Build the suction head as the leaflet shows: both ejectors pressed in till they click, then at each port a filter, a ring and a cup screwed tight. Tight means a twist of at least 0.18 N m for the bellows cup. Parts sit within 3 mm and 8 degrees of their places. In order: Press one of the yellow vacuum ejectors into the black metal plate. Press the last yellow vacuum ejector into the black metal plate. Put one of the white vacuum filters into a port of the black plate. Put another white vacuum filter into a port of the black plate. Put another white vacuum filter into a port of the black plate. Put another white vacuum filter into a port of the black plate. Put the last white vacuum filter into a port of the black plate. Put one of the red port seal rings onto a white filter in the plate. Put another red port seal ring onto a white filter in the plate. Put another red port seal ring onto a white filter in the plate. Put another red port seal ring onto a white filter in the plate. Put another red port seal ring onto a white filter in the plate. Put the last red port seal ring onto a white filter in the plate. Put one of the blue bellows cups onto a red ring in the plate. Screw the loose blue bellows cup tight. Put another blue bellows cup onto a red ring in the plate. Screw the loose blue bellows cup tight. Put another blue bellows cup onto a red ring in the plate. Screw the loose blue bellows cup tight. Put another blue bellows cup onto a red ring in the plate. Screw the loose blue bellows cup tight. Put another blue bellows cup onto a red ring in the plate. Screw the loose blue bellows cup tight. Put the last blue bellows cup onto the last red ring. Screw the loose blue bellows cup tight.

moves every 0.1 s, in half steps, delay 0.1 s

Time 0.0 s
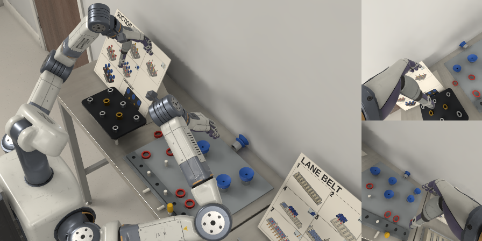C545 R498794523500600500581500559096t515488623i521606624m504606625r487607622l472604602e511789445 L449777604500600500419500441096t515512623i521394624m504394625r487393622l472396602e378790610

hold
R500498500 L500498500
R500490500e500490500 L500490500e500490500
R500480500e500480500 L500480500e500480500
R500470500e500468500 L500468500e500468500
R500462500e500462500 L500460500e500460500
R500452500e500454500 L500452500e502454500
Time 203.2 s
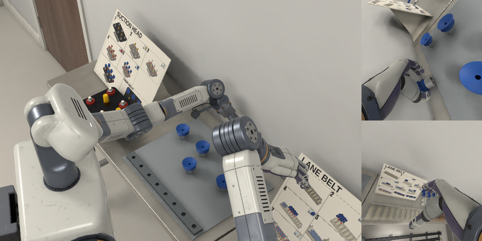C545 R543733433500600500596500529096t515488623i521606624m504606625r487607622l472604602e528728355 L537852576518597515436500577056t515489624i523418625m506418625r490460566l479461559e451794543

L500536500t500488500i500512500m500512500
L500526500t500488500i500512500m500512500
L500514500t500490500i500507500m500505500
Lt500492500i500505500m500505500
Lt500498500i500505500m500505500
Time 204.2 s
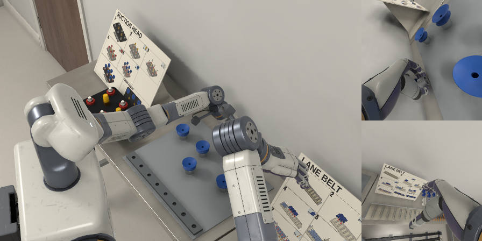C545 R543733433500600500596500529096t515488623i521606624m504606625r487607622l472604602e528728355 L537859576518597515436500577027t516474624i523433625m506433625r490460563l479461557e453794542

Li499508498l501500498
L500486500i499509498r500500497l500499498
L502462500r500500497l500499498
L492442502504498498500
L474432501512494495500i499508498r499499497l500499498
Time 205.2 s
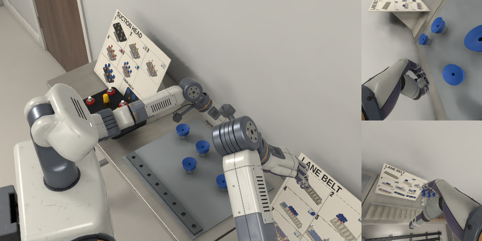C545 R543733433500600500596500529096t515488623i521606624m504606625r487607622l472604602e528728355 L520842578522590537426491567026t516474624i523433625m506433625r490459557l478458552e424801546

L408488503529482486500r500499499e373508480
L406490503529480486500e382510466
L406492505531480488500e391512451
L406492505531480488500e399516437
L406494505529482488500e408520423
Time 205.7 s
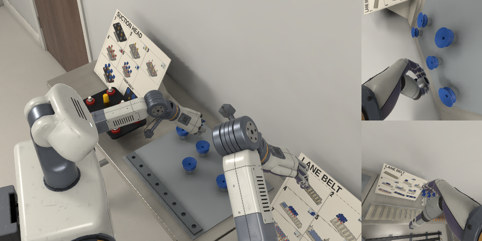C545 R543733433500600500596500529096t515488623i521606624m504606625r487607622l472604602e528728355 L494838580523572566414484548026t516474624i523433625m506433625r490458556l478458551e387804537

L404494505531480488500e413522408
L406492505531480488500e425522400
L406494505531480488500
L406494507531480488500
L406494507533480486500
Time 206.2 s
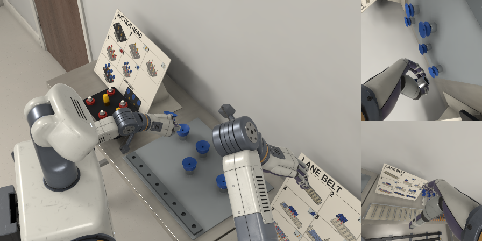C545 R543733433500600500596500529096t515488623i521606624m504606625r487607622l472604602e528728355 L472835582518551584406484530026t516474624i523433625m506433625r490458556l478458551e370808517

L406494507533480486500
L406496507531480488500
L406496507531480488500
L408498507531480488500
L408500509531480486500
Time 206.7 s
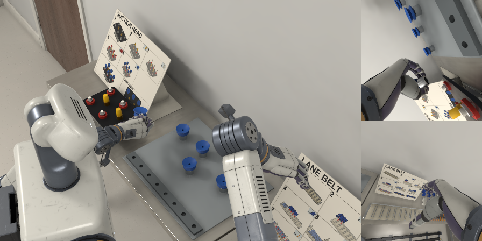C545 R543733433500600500596500529096t515488623i521606624m504606625r487607622l472604602e528728355 L445832585505521598401491507026t516474624i523433625m506433625r490458556l478458551e361810482

L408508509531480486500
L414518508529482488500
L430532506524486491500e526510457
L462544504514492495500e517508487
L486544503e510508503
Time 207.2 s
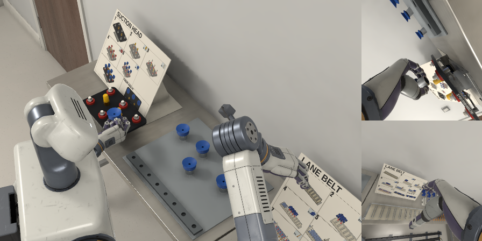C545 R543733432500600500596500529096t515488623i521606624m504606625r487607622l472604602e528728355 L425837586493500600400500493026t516474624i523433625m506433625r490458556l478458551e367812468

L500528502500498500500e506506504
hold
hold
hold
hold
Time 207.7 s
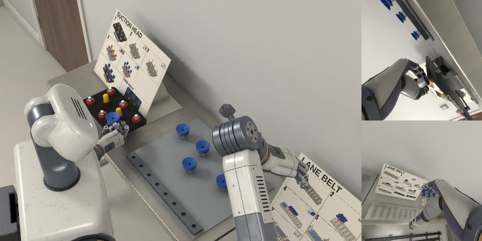C545 R543733432500600500596500529096t515488623i521606624m504606625r487607622l472604602e528728355 L425841586492500600400500492026t516474624i523433625m506433625r490458556l478458551e367813468

L502502502498500498500
L502504504494500496500
L502508504494500498500
L502508502e492496508
L500510500
L500510500
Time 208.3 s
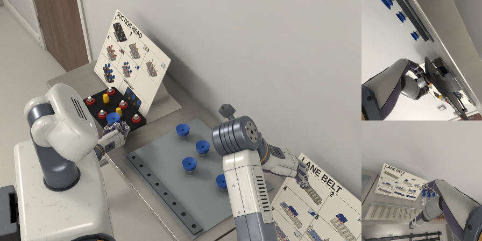C545 R543733433500600500596500529096t515488623i521606624m504606625r487607622l472604602e528728355 L426842587492503600400501492026t516474624i523433625m506433625r490458556l478458551e367813470

hold
hold
L500500500
hold
hold
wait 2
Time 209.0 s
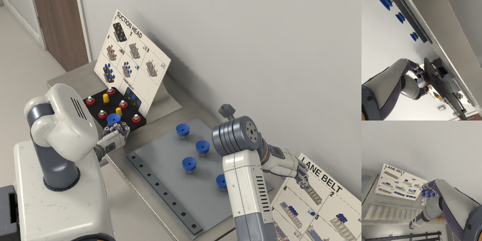C545 R543733433500600500596500529096t515488623i521606624m504606625r487607622l472604602e528728355 L426843587492503600400501492028t515476624i523433625m506433625r490458556l478458551e367813470

hold
Lt501492498i500504499m500504498
L500500500t501500500i500501500m500501500
Lt500502500i500498500m500498500
Lt500504500i500496500m500496500
L498500500t500510500i500488500m500488500r500501502l500501501
Lt500517500i500482500m500482500r500503503l501502505
Lt500513500m500486500r500502506l500502503
Li500492500l501502506
Lr500500503
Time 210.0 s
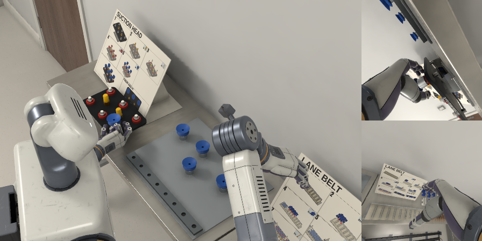C545 R543733433500600500596500529096t515488623i521606624m504606625r487607622l472604602e528728355 L425843587492503600400501492062t515491624i523415625m507415625r490460560l478460554e367813470

Lr500500502l501501504
Lr500500502l500500502
Lr500500502
Lr500500502l500500501
Lr500500502
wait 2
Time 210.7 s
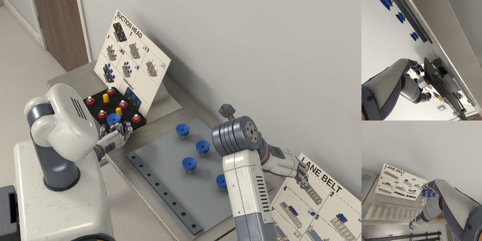C545 R543733433500600500596500529096t515488623i521606624m504606625r487607622l472604602e528728355 L425843587492503600400501492063t515492624i523414626m507414625r490460566l479461559e367813470

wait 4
L500486500
L500460500e486490499
L500444500496500498500e486488495
L500442500488498495500
L500456500478494493500
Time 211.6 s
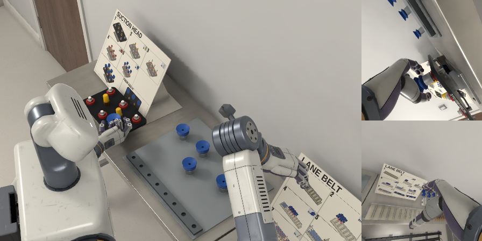C545 R543733433500600500596500529096t515488623i521606624m504606625r487607622l472604602e528728355 L426835587492505600400501492063t515492624i523414626m507414625r490460566l479461559e365811469

L502472502470494492500
L502484502465494490500e502504506
L502488502463492490500e501504514
L500488502463490490500e503506518
L500488504463492490500e503506524
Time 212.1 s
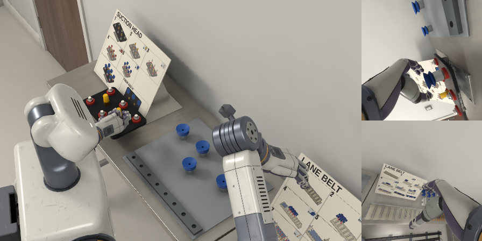C545 R543733433500600500596500529096t515488623i521606624m504606625r487607622l472604602e528728355 L426830587487534593401506484063t515492624i523414626m507414625r490460566l479461559e365812470

L500490504463492488500e504506530
L500488504463492488500e502506536
L500490504463492490500
L500488504463492490500
L500490504463492490500
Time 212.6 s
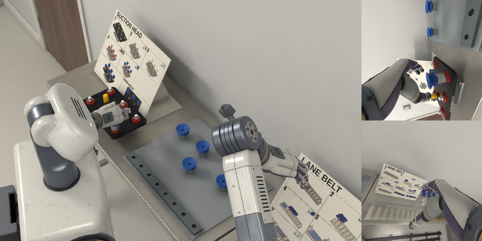C545 R543733433500600500596500529096t515488623i521606624m504606625r487607622l472604602e528728355 L426828587486563576404509475063t515492624i523414626m507414625r490460566l479461559e365813480

L498490504463492490500
L498490506463492490500
L498492506463492490500
L498494506463492490500
L500498506463492490500
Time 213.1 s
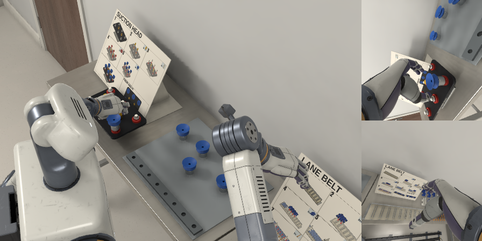C545 R543733433500600500596500529096t515488623i521606624m504606625r487607622l472604602e528728355 L425827587488583554406508466063t515492624i523414626m507414625r490460566l479461559e364812491

L500502506463492490500e507496550
L498504506463492490500
L498504506463492490500
L498504508463492490500
L498508506465492490500
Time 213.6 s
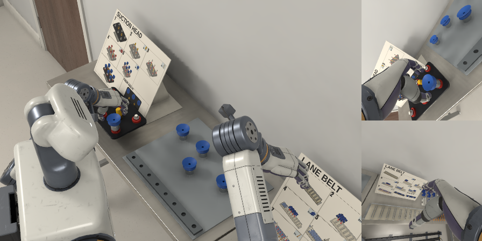C545 R543733433500600500596500529096t515488623i521606624m504606625r487607622l472604602e528728355 L425828588494598520410504457063t515492624i523414626m507414625r490460566l479461559e365809506

L498516506467492490500
L498528504476494493500t500487500i500511500m500512500
L500544502488498497500
L500540500t500488500i500511500m500512500
L500522498t500499500i500501500m500501500
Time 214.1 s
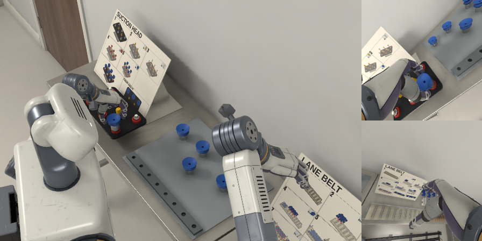C545 R543733433500600500596500529096t515488623i521606624m504606625r487607622l472604602e528728355 L425835588500600500412500452043t515482624i523424626m507424625r490460566l479461559e368810510

Lt501493499i500502499m500503499r500499499l500500499
Lt501492499i500503499r500500497l501500497
Lt501490499i500505499m500506499
Lt501489499i500505500m500506499r500500497
Lt501488498i499506499m500507498r500500497l500500498
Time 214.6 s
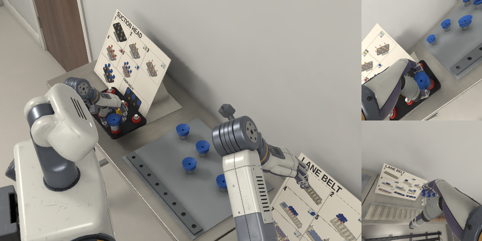C545 R543733433500600500596500529096t515488623i521606624m504606625r487607622l472604602e528728355 L425837588500600500412500453041t515481624i524425625m507425625r490460563l479461557e368810509

Lt501486498i499507499m500508498l500500498
Lt501485497i499508499m499509498r500500497l500500498
Lt501484497m499509498l500499498
Lt501482497i499508499m500510498r500499497l501499498
hold
Lt501482496l500499498
Lt500487498i500506499m500507498
L500500500t500496499i500502499m500503499l500500501
